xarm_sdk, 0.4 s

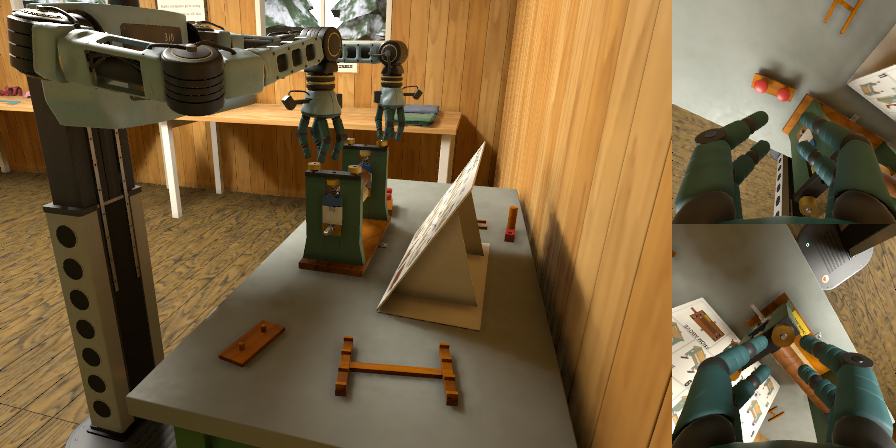R 462 66 261, 0 0 -100, -82 58 0, 32, tips 19 -25 131, 19 24 131, -19 23 131, -19 -24 131. L 541 446 240, 0 0 -100, 50 -87 0, 32, tips 19 24 131, 19 -24 131, -19 -24 131, -19 24 131. Base. Camera 778 -890 481, -26 90 -36, 96 29 1
right.set_servo_cartesian([461.9, 65.8, 261.0, 179.9, 0.1, -125.2])
right.set_gripper_position(247)
right.move_thumb(18.5, -24.5, 131.4)
right.move_index(18.6, 24.1, 130.8)
right.move_middle(-18.6, 23.4, 130.5)
right.move_ring(-18.6, -23.7, 130.7)
left.set_servo_cartesian([541.2, 446.5, 240.0, -179.8, 0.2, 29.9])
left.set_gripper_position(245)
left.move_thumb(18.6, 24.3, 130.7)
left.move_index(18.6, -24.1, 131.0)
left.move_middle(-18.6, -23.8, 131.1)
left.move_ring(-18.6, 23.5, 130.6)
base.move(0.0, 0.0, 0.0)

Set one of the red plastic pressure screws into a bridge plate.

right.set_servo_cartesian([462.1, 65.9, 260.9, 179.9, 0.1, -125.2])
right.move_thumb(18.5, -24.5, 131.5)
right.move_index(18.6, 24.2, 130.8)
right.move_middle(-18.6, 23.2, 130.7)
right.move_ring(-18.6, -23.4, 130.8)
left.set_servo_cartesian([540.5, 448.2, 145.9, -180.2, 0.0, 73.8])
left.set_gripper_position(242)
left.move_thumb(18.5, 24.3, 130.7)
left.move_index(18.6, -23.8, 131.0)
left.move_middle(-18.6, -24.1, 131.2)
left.move_ring(-18.6, 23.8, 130.7)
base.move(0.2, 0.1, 0.0)
